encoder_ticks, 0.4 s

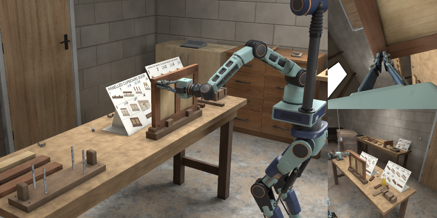R joints -62 54 1 74 71 -68 42, 585 552 310, 100 4 -1, -1 0 -100, 6. Torso joints 347. Base. Camera -702 2341 905, 55 -77 -32, -82 -58 0
1339,2667,2062,2891,2851,1274,2523,6,347,0,0,2048

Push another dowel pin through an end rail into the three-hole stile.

1337,2666,2063,2894,2851,1271,2524,0,347,0,0,2048
